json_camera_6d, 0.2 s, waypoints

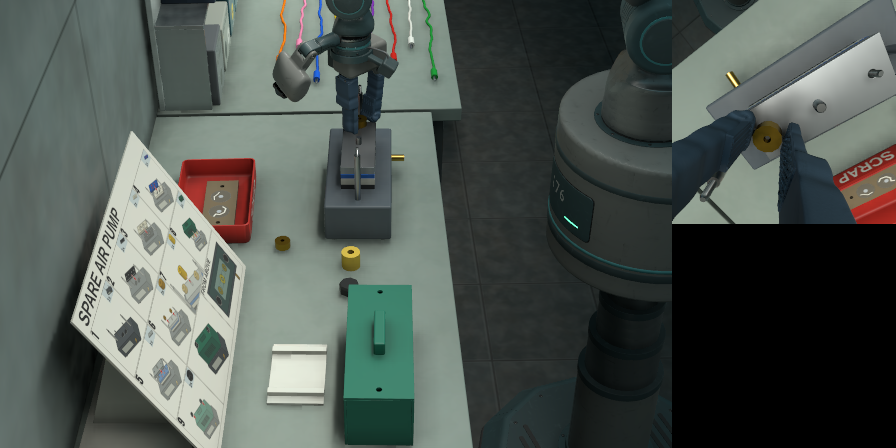R 29 -172 1909, 2 79 61, -77 40 -50, 29. Camera 1146, -2 -80 -60
{"arm": {"position": [0.029, -0.172, 1.909], "rotation": [0.639, 0.456, -0.619, -0.769, 0.403, -0.497], "gripper": 0.029}}

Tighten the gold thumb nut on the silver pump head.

{"arm": {"position": [0.035, -0.169, 1.906], "rotation": [0.938, 0.190, -0.289, -0.345, 0.576, -0.741], "gripper": 0.029}}
